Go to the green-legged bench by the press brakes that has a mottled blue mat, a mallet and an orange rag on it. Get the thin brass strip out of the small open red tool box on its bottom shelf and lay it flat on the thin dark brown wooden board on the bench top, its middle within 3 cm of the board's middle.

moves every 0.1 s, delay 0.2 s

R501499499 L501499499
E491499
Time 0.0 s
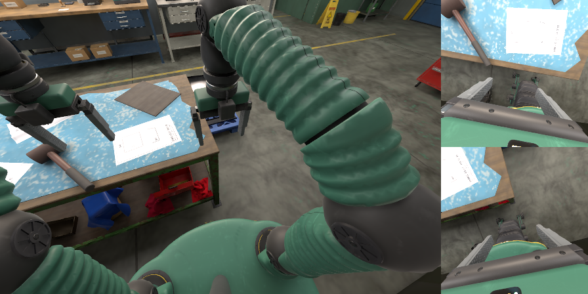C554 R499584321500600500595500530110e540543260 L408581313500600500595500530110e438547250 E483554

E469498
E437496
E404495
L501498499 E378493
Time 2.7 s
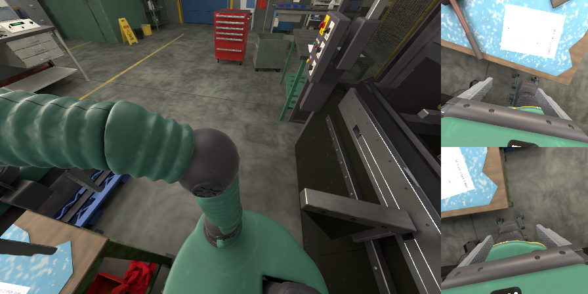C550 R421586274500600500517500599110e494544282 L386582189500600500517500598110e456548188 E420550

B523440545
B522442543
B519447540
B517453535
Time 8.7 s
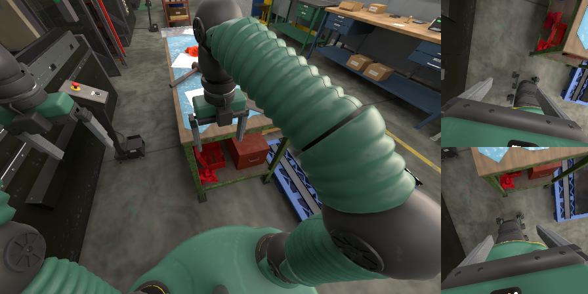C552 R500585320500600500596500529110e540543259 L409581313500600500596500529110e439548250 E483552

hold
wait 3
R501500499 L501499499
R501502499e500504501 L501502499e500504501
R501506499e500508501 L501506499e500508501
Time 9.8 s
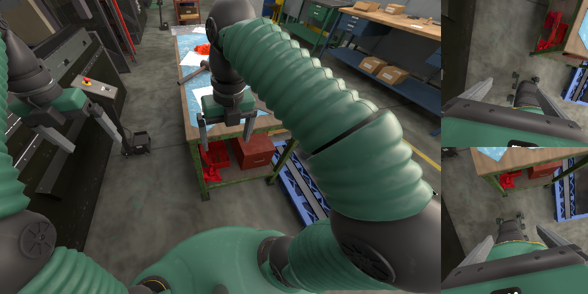C552 R502585320500600500596500526110e541543258 L411582316500600500597500526110e439548252 E485552

R501525499e500521499 L501525499e501521498
R501525499e500521499 L501525499e501520497
R501521499e500521500 L501521499e500521499
R500519499e500521501 L501518499e500521501
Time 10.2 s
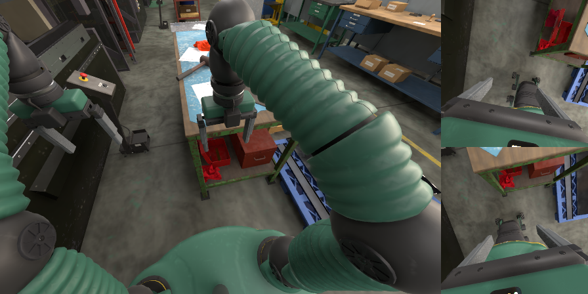C552 R502586320500600500596500526110e541543257 L411583316500600500597500526110e439547251 E485552

R500519499e500521501 L501519499e500521501
R501520499e500521500 L501520499e500521500
R501519499e499521501 L500519499e499522501
R501519499e499521501 L500519499e499522501
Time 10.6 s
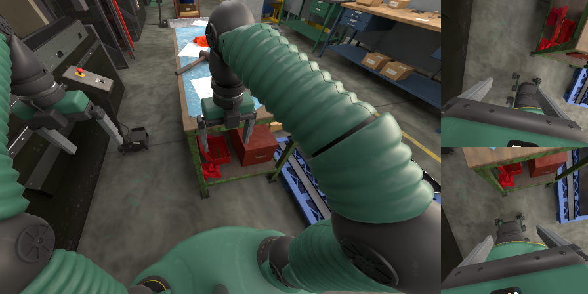C552 R502587320500600500596500526110e541543257 L411583316500600500597500526110e439547251 E485552

R501519499e500521501 L501519499e500522501
R500521499e500521501 L501520499e500521500
R500520499e500521501 L501519499e500521501
R501519499e499521501 L500519499e499521501
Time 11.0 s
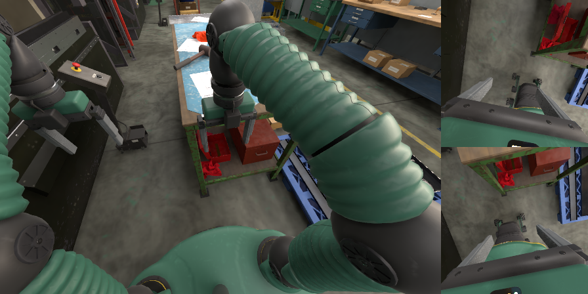C552 R502587320500600500597500526110e541543257 L411583316500600500597500526110e439547251 E485552

R501520499e499521500 L501520499e500521500
R501520499e500521500 L501520499e500521501
R500519499e500521501 L501518499e500522501
R500520499e500521501 L500519499e499522501
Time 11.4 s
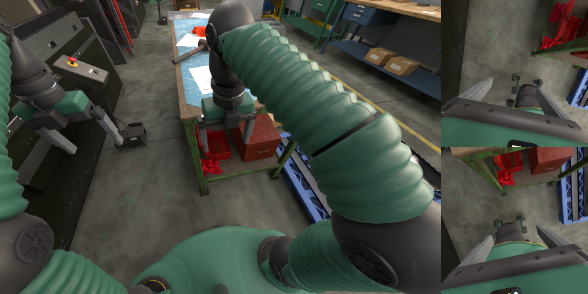C552 R502587320500600500597500526110e541543257 L411583316500600500597500526110e439547251 E485552

R501520499e499521501 L500520499e499522501
R501520500e499521500 L500521499e500522501
R501518500e499521501 L501519499e500522501
R501519499e500521501 L501519499e500522501
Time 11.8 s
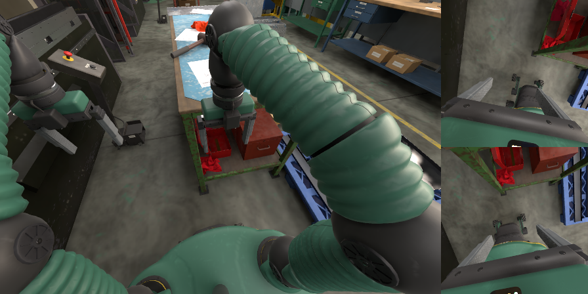C552 R502587320500600500596500526110e541543257 L411583316500600500597500526110e439547251 E485552

R500520499e500521501 L501519499e500522501
R500521499e500521500 L501521500e500521500
R501520499e500521500 L501520500e499521500
R501520499e500521500 L500519499e500521500
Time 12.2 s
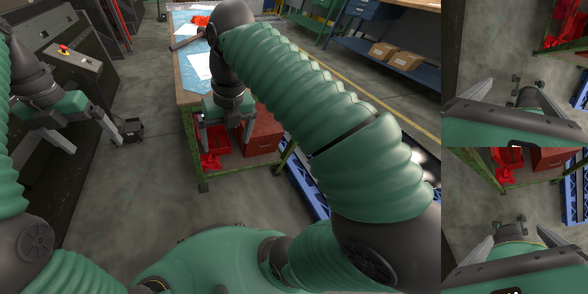C552 R502586320500600500596500526110e541543257 L411583316500600500597500526110e439547251 E485552

R500519499e500521501 L500519499e500521501
R500518499e500521501 L501518499e500521501
R501519499e500521501 L501519499e500521501
R501520500e500521500 L500519499e500521501
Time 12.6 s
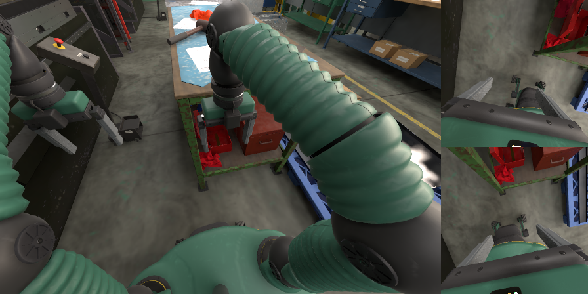C552 R502587320500600500596500526110e541543257 L411583316500600500597500526110e439547251 E485552

R501518500e499521501 L500518499e499521501
R501515499e499521502 L501514499e498522503
R500510499e499518502 L501510499e498519504
R500506499e499511502 L500506500e499511503
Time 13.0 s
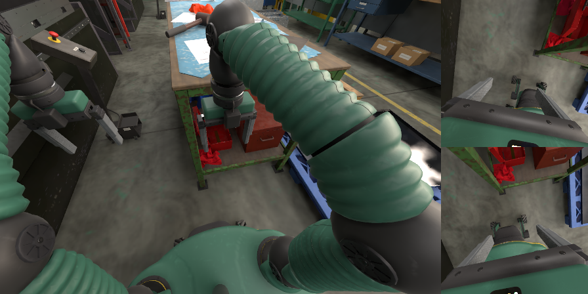C552 R502586320500600500597500526110e541543257 L411583316500600500597500526110e439547251 E485552

L500503500
hold
L501499499
hold
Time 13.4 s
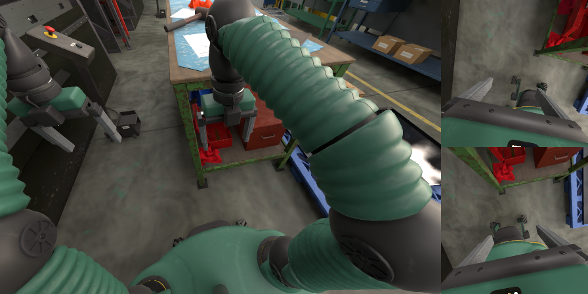C552 R502585320500600500596500526110e541543258 L411581316500600500597500526110e439548252 E485552

hold
R501505502500500500460
R501511505500500500460
R502521510500500500460
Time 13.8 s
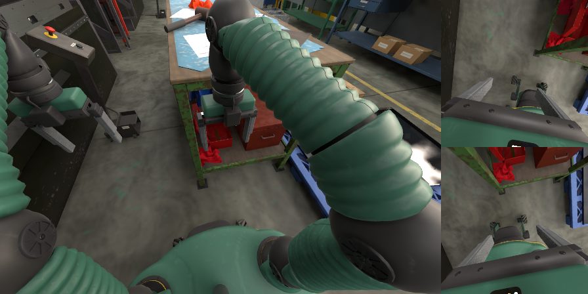C552 R502585320500600500596500526110e541543258 L411581316500600500597500526110e439548252 E485552

R503530515500500500470
R504538519
R504544522
R504547523
